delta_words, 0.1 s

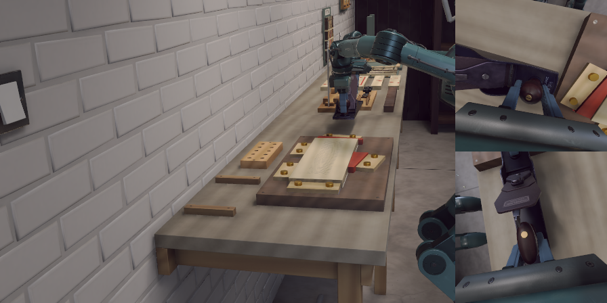R 457 388 2180, -12 90 -41, -95 1 30, 24. L 385 403 1959, 7 98 17, -29 18 -94, 39. Base. Camera 523, -2 27 96, 100 6 0

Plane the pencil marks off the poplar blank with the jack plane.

R right 2 up 5 near 1 tipaway 0 close 23 L right 1 up 5 near 1 tipaway 0 close 39 B501510500
